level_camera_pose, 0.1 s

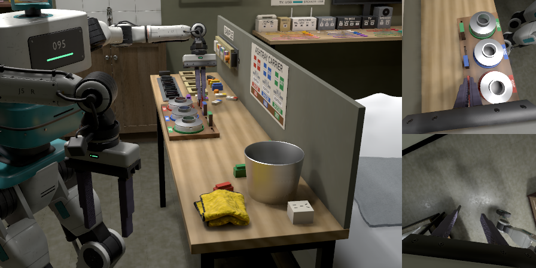R -176 478 753, 0 100 0, -93 0 37, 70. L 1 537 1772, 5 94 -34, -99 0 -16, 5. Base. Camera 606, 0 36 93, 100 0 0
R456619438500600500407500537070 L500634693505594466401500484005 B500500500

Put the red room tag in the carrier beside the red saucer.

R456619438500600500407500536070
